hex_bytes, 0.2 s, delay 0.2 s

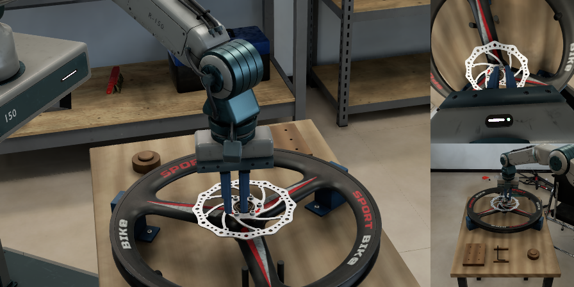R 2 629 900, 0 100 0, -100 0 -6, 13. Camera 745, -2 50 86, 100 5 0

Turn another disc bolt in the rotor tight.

8017FF81B800800800E26
